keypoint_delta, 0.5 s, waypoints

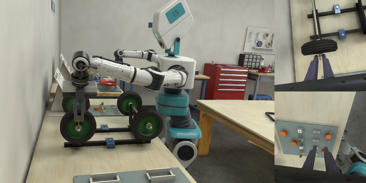R -117 378 1789, 6 95 -30, 98 1 22, 27. L -218 346 956, -7 95 30, 96 -1 27, 15. Base. Camera 533, 2 22 98, 100 -8 0

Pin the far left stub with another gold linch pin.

L499523502486501496514501504 B500500500
